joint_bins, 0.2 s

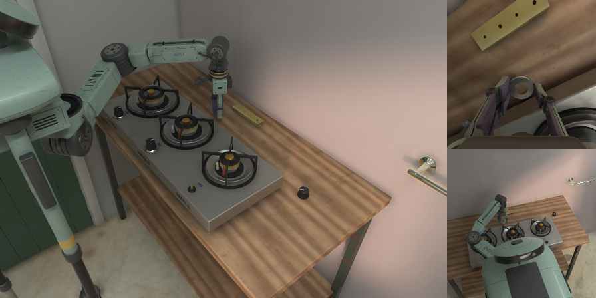R joints -44 100 81 92 -101 -99 -20, 761 -27 62, 0 0 -100, -50 -87 0, 46. Torso joints 608. Base. Camera 68 -924 840, 47 59 -65, 79 -62 1

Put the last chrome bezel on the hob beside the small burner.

129 138 116 136 116 120 114 74 127 128 128 128
